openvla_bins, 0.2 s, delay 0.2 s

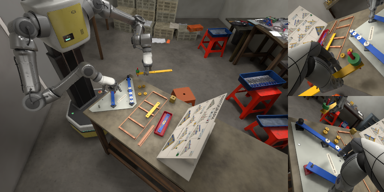R -221 -34 1011, -1 66 75, 99 -9 9, 71, tips 9 -9 133, 17 110 135, 7 46 82, -11 43 71. L 11 -178 1109, -3 66 75, -16 -74 65, 16, tips 15 -32 134, 25 -64 135, 7 -65 135, -11 -47 61. Base. Camera 822, 3 -66 -75

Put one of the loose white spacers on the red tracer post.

142 127 130 128 128 128 149 129 134 128 128 122 129 128 128 128 128 128 128 128 128 128 128 128 128 4 128 128 128 128 128 128 128 128 128 128 128 128 128 128 128
